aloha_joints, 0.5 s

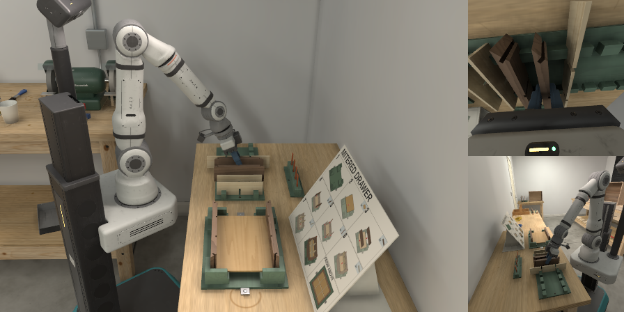R joints 20 -1 143 -25 16 39, 401 -155 897, 32 -24 -91, 60 80 0, 15. Torso joints 400. Camera -509 -1266 1717, 55 68 -48, 78 -62 1
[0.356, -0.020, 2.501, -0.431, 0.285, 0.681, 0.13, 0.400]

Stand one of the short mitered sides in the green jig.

[0.493, -0.192, 2.414, -0.129, 0.512, 0.252, 0.00, 0.400]
